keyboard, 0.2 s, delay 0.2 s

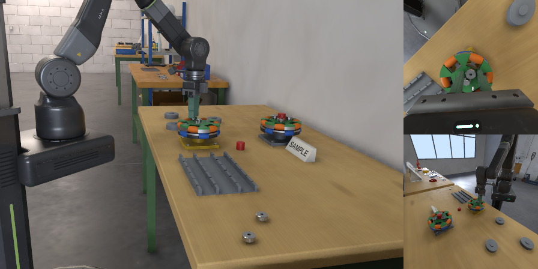R -19 283 1271, 0 100 -1, 32 1 95, 32. Base. Camera 388, 1 27 96, 100 -3 0

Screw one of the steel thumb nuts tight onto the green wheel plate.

-
